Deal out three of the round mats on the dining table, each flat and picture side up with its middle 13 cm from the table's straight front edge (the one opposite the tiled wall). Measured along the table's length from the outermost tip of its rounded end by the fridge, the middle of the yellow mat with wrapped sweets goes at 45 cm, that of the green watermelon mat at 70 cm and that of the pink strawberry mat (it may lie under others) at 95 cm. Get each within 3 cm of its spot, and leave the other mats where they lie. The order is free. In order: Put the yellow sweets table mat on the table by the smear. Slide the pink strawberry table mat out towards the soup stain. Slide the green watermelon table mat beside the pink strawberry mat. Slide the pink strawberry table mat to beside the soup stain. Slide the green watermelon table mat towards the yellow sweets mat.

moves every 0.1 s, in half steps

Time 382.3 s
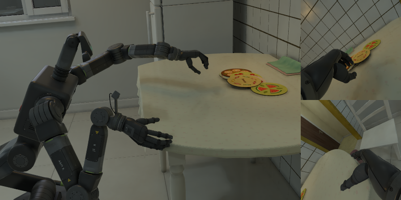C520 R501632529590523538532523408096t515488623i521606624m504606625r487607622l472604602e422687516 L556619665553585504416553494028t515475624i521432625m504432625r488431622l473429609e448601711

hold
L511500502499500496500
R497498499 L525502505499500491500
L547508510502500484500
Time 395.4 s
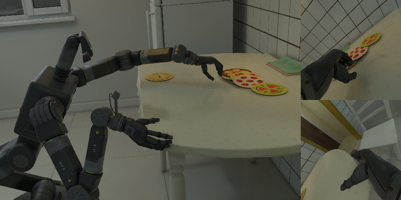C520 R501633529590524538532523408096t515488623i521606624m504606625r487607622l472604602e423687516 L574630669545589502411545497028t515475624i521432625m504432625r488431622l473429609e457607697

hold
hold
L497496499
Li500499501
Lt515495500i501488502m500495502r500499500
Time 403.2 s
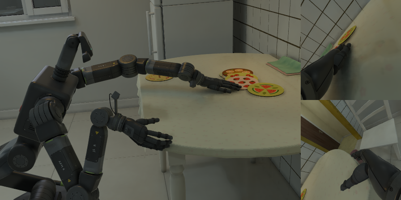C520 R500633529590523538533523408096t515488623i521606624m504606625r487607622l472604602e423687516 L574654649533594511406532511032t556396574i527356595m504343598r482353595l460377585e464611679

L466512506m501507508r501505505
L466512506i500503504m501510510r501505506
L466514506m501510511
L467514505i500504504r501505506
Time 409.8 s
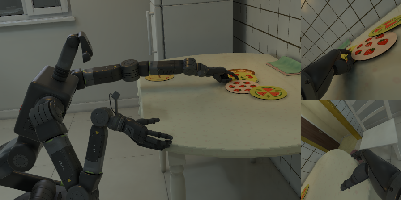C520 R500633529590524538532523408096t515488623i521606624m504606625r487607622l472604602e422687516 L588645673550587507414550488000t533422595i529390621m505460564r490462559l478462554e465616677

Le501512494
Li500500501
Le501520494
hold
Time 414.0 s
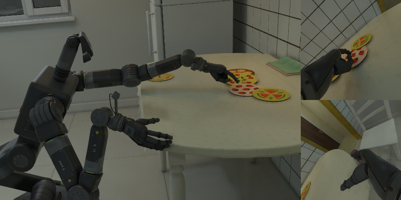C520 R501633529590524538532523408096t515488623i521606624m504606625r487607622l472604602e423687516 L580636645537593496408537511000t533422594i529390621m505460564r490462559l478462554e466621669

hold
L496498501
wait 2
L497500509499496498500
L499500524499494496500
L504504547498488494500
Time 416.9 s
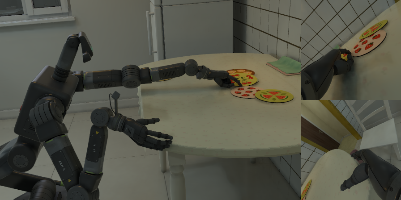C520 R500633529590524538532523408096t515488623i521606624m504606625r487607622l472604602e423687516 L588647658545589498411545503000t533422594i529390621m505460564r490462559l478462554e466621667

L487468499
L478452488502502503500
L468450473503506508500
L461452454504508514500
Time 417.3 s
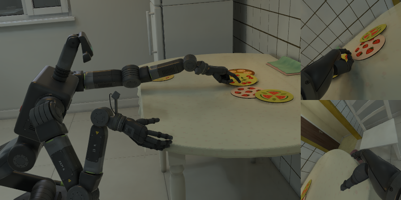C520 R501633529590524538533523408096t515488623i521606624m504606625r487607622l472604602e423687516 L585640656543590499410543505000t533422594i529390621m505460564r490462559l478462554e466622670

L458462439505512518500
L463476443505510516500
L473486458503508512500
L484494482
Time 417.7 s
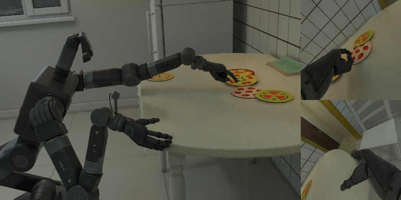C520 R500633529590523538532523408096t515488623i521606624m504606625r487607622l472604602e423687516 L578635645534594499407534512000t533422594i529390621m505460564r490462559l478462554e466619668

L491494494
hold
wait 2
Lt501499500i500498499m500500501
Lt509494497i500489495m500503515r500502504l500501501
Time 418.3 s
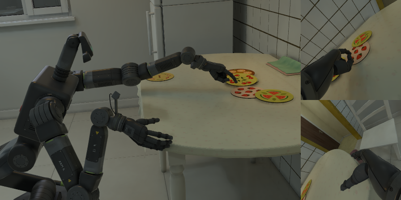C520 R501633529590524538532523408096t515488623i521606624m504606625r487607622l472604602e423687516 L578635644533595499406532512000t533422594i529390621m505460564r490462559l478462554e466619667

Lt518487494i499480489m499480551r499497535l500502517
Lt520482487i498476485m499425558r495456561l492484543
Lt515480481i498478482m499391526r492398538l483438544
Lt506485484i499486487m500410493r493401509l478416515
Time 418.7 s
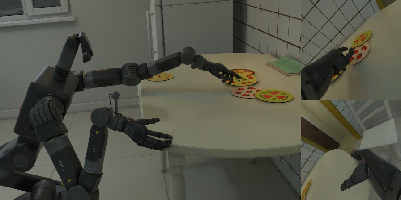C520 R501633529590524538532523408096t515488623i521606624m504606625r487607622l472604602e423687516 L578635644532595499406532512009t556405584i527365606m504396628r486423621l472447598e466619667

Lt501491489r497439483l486434491
Lt498497497i500497496r500484488l496469482
Lt499500501m500492492r500492492l502490491
Lr500493493e500490500
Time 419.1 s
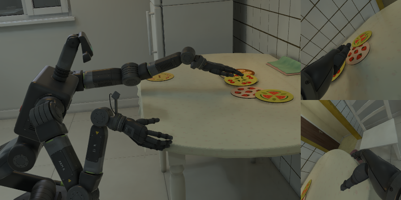C520 R501633529590524538532523408096t515488623i521606624m504606625r487607622l472604602e423687516 L578635644533595499406532512026t556396574i527357598m504352607r483361603l458379587e466619667

Lm500495495e499484506
Lt500500499e498480508
Lt501500499e499480506
Lt500500499e498480504
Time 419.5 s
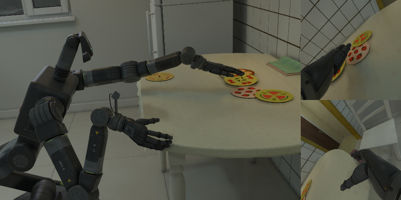C520 R500633529590524538532523408096t515488623i521606624m504606625r487607622l472604602e422687516 L578635644533595499406532512029t556396574i527357597m504347602r483355598l460377585e466615669

L496498501e499480503
Le499480503
hold
Le499480498
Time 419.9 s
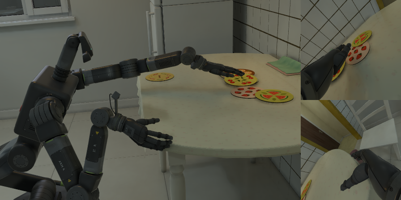C520 R501633529590524538532523408096t515488623i521606624m504606625r487607622l472604602e422687516 L578635644533595499406532512030t556396574i527357597m504347602r483355598l460377585e465612671

hold
Le497478495
Le498480494
hold
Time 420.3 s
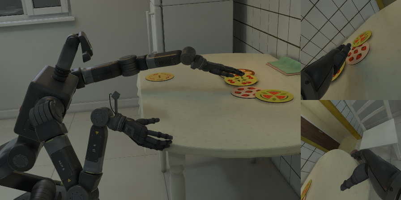C520 R500633529590523538532523408096t515488623i521606624m504606625r487607622l472604602e422687516 L578635644533594499406533512030t556396574i527357597m504347602r483355598l460377585e465607671

Le499488491
hold
hold
hold
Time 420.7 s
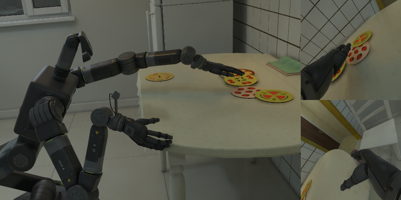C520 R500633529590523538532523408096t515488623i521606624m504606625r487607622l472604602e422687516 L578634644533594499406533512030t556396574i527357597m504347602r483355598l460377585e464605671

hold
hold
L496508493501500502500
L497520485502500503500
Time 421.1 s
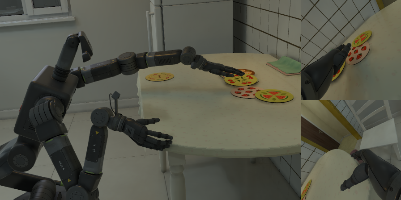C520 R500633529590524538532523408096t515488623i521606624m504606625r487607622l472604602e422687517 L578635644532595499406532512030t556396574i527357597m504347602r483355598l460377585e464605670

L497542473502500503500
L499556469504500502500
L499562472504500502500
L499556479
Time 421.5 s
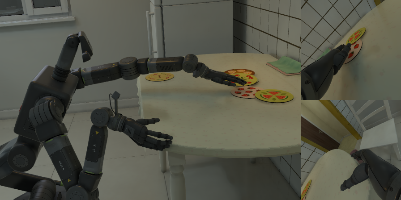C520 R501633529590524538532523408096t515488623i521606624m504606625r487607622l472604602e422687517 L579645638530595501405530513030t556396574i527357597m504347602r483355598l460377585e466611664

L495546489
L496538493500500500500
L495530496
L495526496
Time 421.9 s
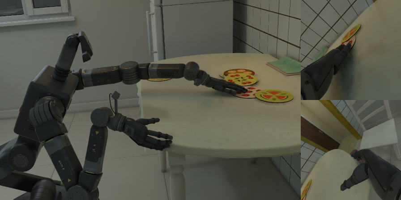C520 R500632529590523538533523408096t515488623i521606624m504606625r487607622l472604602e422687517 L579653636530595501405530513031t556396574i526356596m504346600r483355598l460377585e466615661

L493522500
L491516501i501501502
L483510496r500501501
L473510491m501504505e500482536
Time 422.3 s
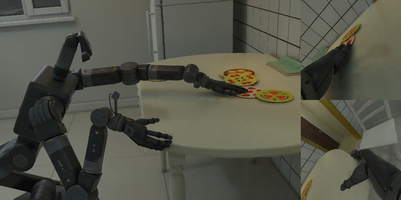C520 R500633529590524538532523408096t515488623i521606624m504606625r487607622l472604602e422687517 L579654636532595501406532513033t556396574i526353593m503343597r482353595l460377585e466616663

L462508486r500503503
L458508487m502505506r500503504
L460508486i502504505m502506507r500504504
L460508486i502505506m502506508r500504505
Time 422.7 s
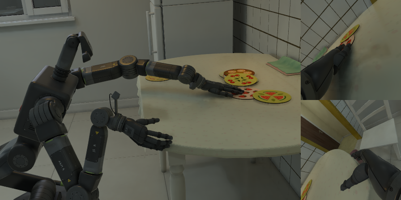C520 R500633529590523538532523408096t515488623i521606624m504606625r487607622l472604602e422687516 L574654633532595501406532513033t556396574i526353593m503343598r482353595l460377585e465610672

L461510485i502505506m502506508r500504505
L461510485i501506506m502508509r500504505
L464512485i501506507m503506507
L465512487i501507508m503506507
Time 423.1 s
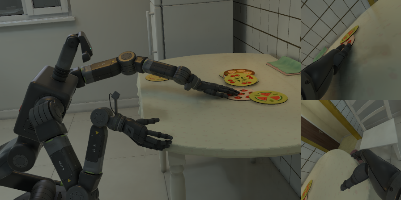C520 R500633529590523538533523408096t515488623i521606624m504606625r487607622l472604602e422687516 L568654630533594501406533512032t556396574i527355595m504345600r482355597l460377585e464606677

L475514490i501507508m503508508
Li501508508
L490514499i501508508m503508509
Lm503508509r500503503
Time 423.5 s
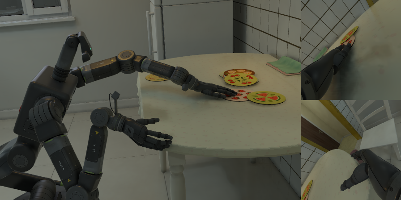C520 R500633529590524538532523408096t515488623i521606624m504606625r487607622l472604602e422687517 L566654629533594501406533512031t556396574i527356596m504345600r482355598l460377585e463605678

Lr500503503
L484514498501502509500i500508508m502509509e499496496
L471514495e499492506
L450514489501504509500i500508508e493484519
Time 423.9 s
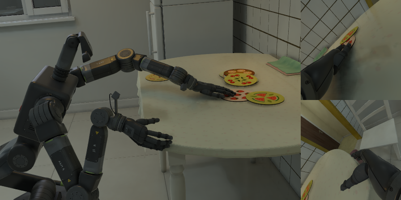C520 R500633529590524538533523408096t515488623i521606624m504606625r487607622l472604602e422688517 L563654628533594501406533513030t556396574i527357597m504346601r482356599l460377585e463603679

L430516484502506511500i500508508r500502502
L416516481502508511500i500507508
L408516479502510511500m503508509r500501501
L408516479504510509500i500507508
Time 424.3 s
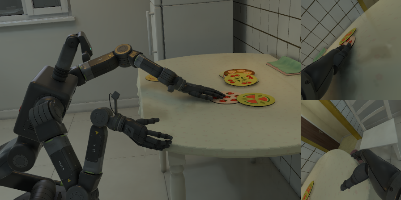C520 R500633529590523538533523408096t515488623i521606624m504606625r487607622l472604602e422687516 L549653624533594499407533517030t556396574i527357597m504346602r482356599l460377585e460599687

L407516477502510511500e486482526
L407516477502510511500m503508508r500501501e487482520
L408516479503510512500i500506507m503507507e486480519
L408516479503508512500i500506506
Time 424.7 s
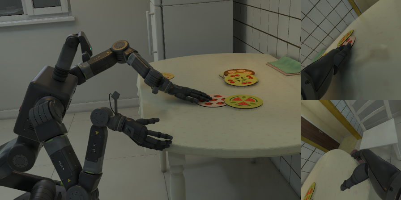C520 R500633529590523538533523408096t515488623i521606624m504606625r487607622l472604602e422688517 L532653620532595498408532522030t556396574i527356597m504346601r482356598l460377585e456595693

L408514479502508511500i500508508m503509508
L407514477504510509500i500510509m503509509r500500501
L407514477505510511500i501507507m503509509e492484505
L407516477505510511500m503509509r500500499e494486499
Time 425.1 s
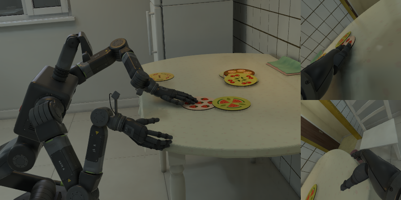C520 R500632529590523538533523408096t515488623i521606624m504606625r487607622l472604602e423688516 L516653615532595496409531527030t556396574i526357597m504347602r482355598l460377585e454593696

L409516478505510511500i501506506m503509509r500499498e496488501
L409514478504510509500r500498497e499490498
L409514478505510511500r500499500e498488494
L408514479505510511500e499488491
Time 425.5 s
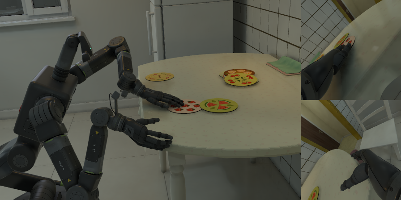C520 R500632529590523538532523408096t515488623i521606624m504606625r487607622l472604602e422687517 L500653611531595495410531532030t556396574i526357597m504347601r482354596l460377585e453590696

L410514480505510511500e501490487
L419514481504510509500r501500500e501490487
L436514486m503509510r500501500e503492486
L457514492505506511500e502494492
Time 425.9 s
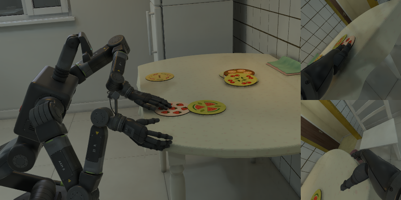C520 R501633529590524538533523408096t515488623i521606624m504606625r487607622l472604602e423688516 L487653607530595494412531535030t556396574i526356596m504346601r482355598l460377585e453588695

L475512497505504511500
L486514500
Lm503509509
hold
L494512502
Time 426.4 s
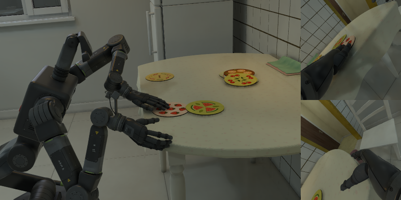C520 R500633529590524538532523408096t515488623i521606624m504606625r487607622l472604602e422687517 L486653607529595493412530536030t556396574i527356596m504346601r482355597l460377585e452587694

L494502502i501507507m503511511
L494488502
L498472501i501506507
L510460501i501505506
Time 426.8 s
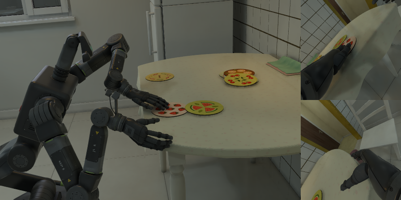C520 R501633529590524538532523408096t515488623i521606624m504606625r487607622l472604602e422687517 L485650607528596494411528537025t556396574i527361602m506351607r482355597l460377585e451585694

L537458498i500499500e487476502
L565460494501498502500i499495495m499497497
L589468490501498502500i499496495m498492493
L601476490501498502500i499497496m497491491
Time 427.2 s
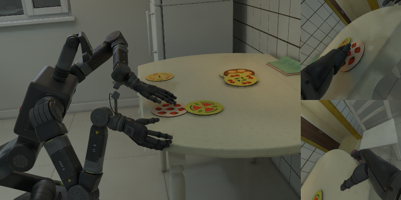C520 R500632529590523538532523408096t515488623i521606624m504606625r487607622l472604602e423687516 L497643605526597496410525537026t556396574i527359600m506352608r482355597l460377585e450583693

L605486489i500498497e522518471
L604494487500496500500m499497496e525520462
L607500488m500497496e528524455
L606506486499496498500m500497496e529528453
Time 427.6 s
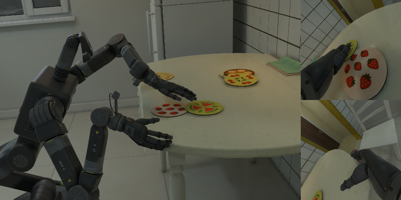C520 R500632529590524538532523408096t515488623i521606624m504606625r487607622l472604602e423687516 L517641603524597497409524535029t556396574i527357597m504348605r482355597l460377585e455586686

L599512488499496498500e528532451
L586516489500496500500
L565514494
L544512495499498498500
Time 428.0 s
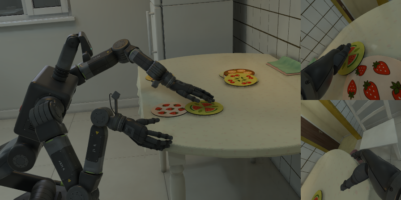C520 R501633529590524537532523408096t515488623i521606624m504606625r487607622l472604602e423687516 L535644600524597497409523533028t556396574i527357597m504349606r482355597l460377585e459591677

L521506499
hold
hold
hold
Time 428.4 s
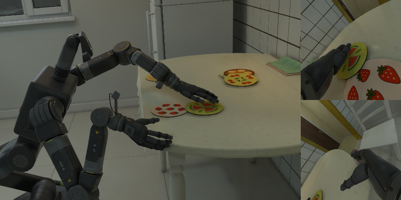C520 R500632529590523538533523408096t515488623i521606624m504606625r487607622l472604602e423687516 L538645600524597497409524533028t556396574i527357597m504349606r482355597l460377585e460593676

hold
L498500501
hold
L500500500
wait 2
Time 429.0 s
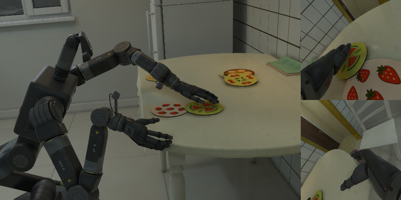C520 R500633529590524538532523408096t515488623i521606624m504606625r487607622l472604602e422687516 L538645600524597497409524533028t556396574i527357597m504349606r482355597l460377585e460593676

hold
L497508502
L492520503
L489532502
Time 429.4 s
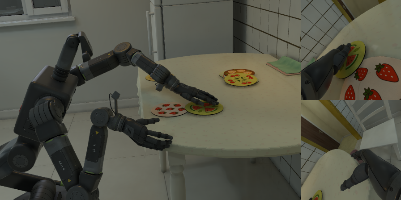C520 R500633529590524538532523408096t515488623i521606624m504606625r487607622l472604602e422687516 L538648600524597497409524533028t556396574i527357597m504349606r482355597l460377585e461594676

L488534500e505512497
L490532499
L491530501
L498524516
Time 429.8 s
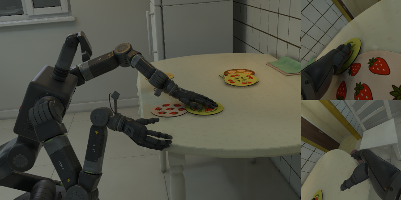C520 R500632529590523538532523408096t515488623i521606624m504606625r487607622l472604602e422687517 L536652600527596496409526532032t556396574i527355594m503344599r482355596l460377585e461596677

L506518532m502504504
L512514552i500502503m501504504r500501502
L513514563503500508500m499505504
L508514571503500508500m497505504e490502543
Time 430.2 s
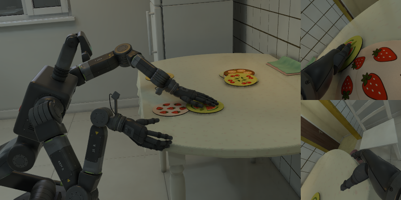C520 R500633529590524538532523408096t515488623i521606624m504606625r487607622l472604602e422687517 L539653608527596496410527534033t556396574i528353593m507343597r482354596l460377585e460597682

L501512578503502508500i498504505m497505503
R498496501 L494510590503502508500i498506507m497503502
L485510602501502509500i497506508m497504504
L474510607500504507500i497507508m498505505r500503503e461500583
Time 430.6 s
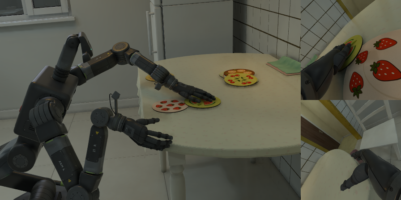C520 R500633529590523538533523408096t515488623i521606624m504606625r487607622l472604602e423688516 L538653625527596495411527537033t556396574i528353593m504344596r482353595l460377585e456597695

L462510611502504506500i497508509m498505506
L447510606503504508500m499505507r500504504
L436512599503504508500m499505506
L425514594503504508500i498507508m500505506r500503503e430502583
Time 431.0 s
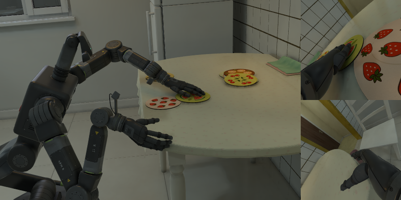C520 R500633529590524538533523408096t515488623i521606624m504606625r487607622l472604602e422687517 L528653643528596494413528541031t556396574i526355595m503345599r482355597l460377585e445598713

L419514588i499508509m500505507r500503504
L414514584503502508500m500506507
L409514580504504509500i500509509
L408514574504504509500m501506507r500502503
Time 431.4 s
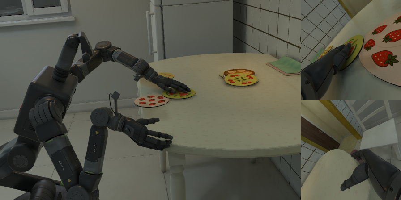C520 R500632529590523538533523408096t515488623i521606624m504606625r487607622l472604602e423688516 L512652659528596493414528543031t556396574i526356596m503346600r482356599l460377585e428600729

L408514564502504511500i500508509m501506507r500502502
L425516549i500508509r500501501
L444516534504502509500i501509509m501506508r500502502
L467516519i501508508m501507508r500501501
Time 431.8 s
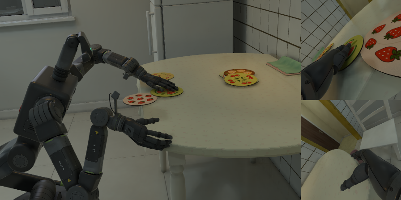C520 R500632529590523538533523408096t515488623i521606624m504606625r487607622l472604602e423688516 L500652667528596492415529545031t556396574i526356596m504346601r482356599l460377585e413605738

hold
Li501508508m501508508r500500499
Lm501506506r500500499
Lm501507507r500500499
L496512501r500500498
L497506499m501507508r500500498
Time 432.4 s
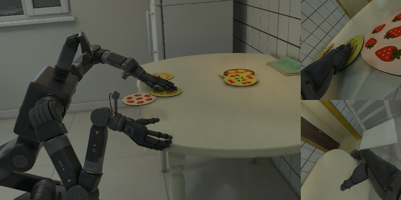C520 R500633529590524538532523408096t515488623i521606624m504606625r487607622l472604602e423688516 L499652667528596492415528545030t556396574i526357597m504346601r483357600l460377585e411606739

L500498500i501508508r500500498
L500492500r500499496
L497482499m501506506r499497494
L496468501m501505505r499497495
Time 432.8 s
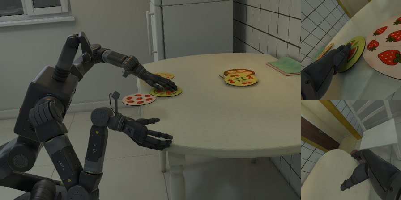C520 R501633530590524538532523408096t515488623i521606624m504606625r487607622l472604602e423688516 L500650667526596493414526545026t556396574i527361601m505350606r483357598l460377585e412604739

L485460495503508505500i501503503m501505504r500499499e500498500
L465458487502520503500i500497497m500497497r500502503e489506505
L446468480502530503500i500493494m499494494r500501502e481510508
L436478475502534503500i499493493m499493493e481512508
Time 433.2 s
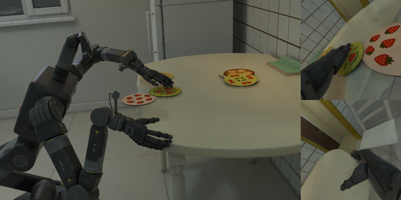C520 R500632529590523538533523408096t515488623i521606624m504606625r487607622l472604602e423687516 L494643665523597492419523554026t556396574i527360601m505350606r482356598l460377585e409605740

L434486469503536505500e486506504
L433492467503538505500i500498497
L436500463503538505500i500498497
L440510463503534505500
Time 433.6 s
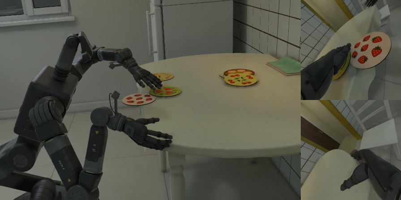C520 R500632529590523538532523408096t515488623i521606624m504606625r487607622l472604602e423687516 L481642659518598489435520573029t556396574i527358600m505347602r482355597l460377585e406606741

L449514466502528503500
L462514475502520503500
L477508484501512502500
L489504490
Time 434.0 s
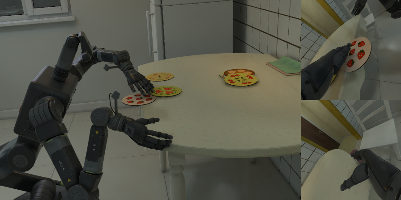C520 R500632529590524538532523408096t515488623i521606624m504606625r487607622l472604602e423687516 L473644654514598489446517583029t556396574i526359600m505347602r482355597l460377585e407607741

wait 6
L499498498
hold
hold
hold
L499508498
